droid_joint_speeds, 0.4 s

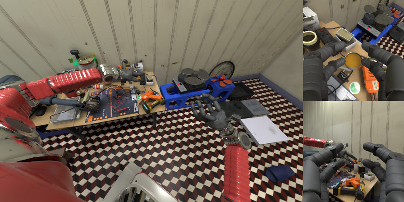R joints 42 2 -11 87 118 -68 -2, 610 20 600, 14 89 42, 98 -18 5, 35, tips 19 -25 146, 18 26 146, -18 26 146, -18 -26 147. L joints 33 71 -18 107 -133 27 -54, 688 440 515, 83 -17 -53, -9 -98 17, 28, tips 19 22 146, 18 -22 147, -18 -24 147, -18 24 147. Torso joints 54. Camera 250 42 955, 53 35 -77, 55 -84 0

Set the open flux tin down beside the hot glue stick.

[0.00, 0.00, 0.00, 0.00, 0.00, 0.00, 0.00, 0.72, 0.000, 0.000, 0.000, 0.000, 0.000, 0.000, 0.000, 0.000, 0.000, 0.000, 0.000, 0.000, 0.06, -0.32, -0.14, -0.38, -0.44, -0.09, -0.24, 0.78, 0.000, 0.000, 0.000, 0.000, 0.000, 0.000, 0.000, 0.003, -0.002, 0.000, -0.003, -0.002, 0.000]
